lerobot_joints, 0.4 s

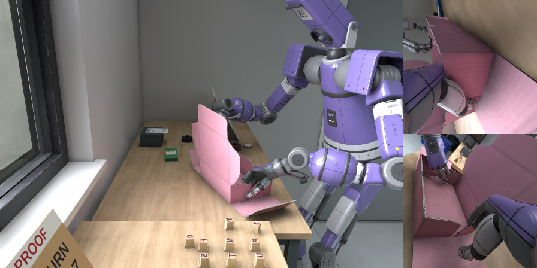R joints 31 35 -9 107 66 -70 -42, 468 -183 87, 16 12 -98, 51 84 18, 48, tips 15 15 124, 21 78 125, 4 78 125, -12 79 122. L joints 26 35 -36 115 21 -43 -57, 462 105 28, 74 18 -65, -12 98 14, 0, tips 15 -39 123, 17 -51 124, 3 -51 124, -12 -49 121. Torso joints 469. Base. Camera 945 968 569, -32 -90 -31, -95 33 2
{"right_j1.pos": 31.3, "right_j2.pos": 35.4, "right_j3.pos": -8.7, "right_j4.pos": 107.4, "right_j5.pos": 66.1, "right_j6.pos": -69.6, "right_j7.pos": -42.1, "right_grip.pos": 50, "right_thumb_x.pos": 14.9, "right_thumb_y.pos": 15.2, "right_thumb_z.pos": 124.1, "right_index_x.pos": 21.2, "right_index_y.pos": 78.5, "right_index_z.pos": 125.2, "right_middle_x.pos": 4.4, "right_middle_y.pos": 78.5, "right_middle_z.pos": 125.4, "right_ring_x.pos": -12.4, "right_ring_y.pos": 78.8, "right_ring_z.pos": 121.5, "left_j1.pos": 25.5, "left_j2.pos": 35.2, "left_j3.pos": -35.6, "left_j4.pos": 115.4, "left_j5.pos": 20.8, "left_j6.pos": -43.4, "left_j7.pos": -56.9, "left_grip.pos": 0, "left_thumb_x.pos": 14.7, "left_thumb_y.pos": -39.2, "left_thumb_z.pos": 123.4, "left_index_x.pos": 16.9, "left_index_y.pos": -51.4, "left_index_z.pos": 123.5, "left_middle_x.pos": 3.0, "left_middle_y.pos": -51.0, "left_middle_z.pos": 123.9, "left_ring_x.pos": -12.4, "left_ring_y.pos": -49.4, "left_ring_z.pos": 120.9, "t1.pos": 469.2, "forward.pos": 0.0, "left.pos": 0.0, "turn_left.pos": 0.0}

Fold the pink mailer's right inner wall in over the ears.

{"right_j1.pos": 16.0, "right_j2.pos": 32.2, "right_j3.pos": 8.4, "right_j4.pos": 112.0, "right_j5.pos": 58.2, "right_j6.pos": -57.6, "right_j7.pos": -28.8, "right_grip.pos": 50, "right_thumb_x.pos": 14.9, "right_thumb_y.pos": 15.1, "right_thumb_z.pos": 124.1, "right_index_x.pos": 21.2, "right_index_y.pos": 78.3, "right_index_z.pos": 125.2, "right_middle_x.pos": 4.5, "right_middle_y.pos": 78.5, "right_middle_z.pos": 125.3, "right_ring_x.pos": -12.3, "right_ring_y.pos": 78.7, "right_ring_z.pos": 121.5, "left_j1.pos": 25.5, "left_j2.pos": 35.1, "left_j3.pos": -35.6, "left_j4.pos": 114.3, "left_j5.pos": 20.7, "left_j6.pos": -42.7, "left_j7.pos": -57.1, "left_grip.pos": 0, "left_thumb_x.pos": 22.8, "left_thumb_y.pos": -71.2, "left_thumb_z.pos": 107.2, "left_index_x.pos": 19.9, "left_index_y.pos": -34.4, "left_index_z.pos": 115.5, "left_middle_x.pos": 4.1, "left_middle_y.pos": -44.9, "left_middle_z.pos": 120.9, "left_ring_x.pos": -12.1, "left_ring_y.pos": -46.6, "left_ring_z.pos": 119.6, "t1.pos": 469.2, "forward.pos": 0.0, "left.pos": 0.0, "turn_left.pos": 0.0}
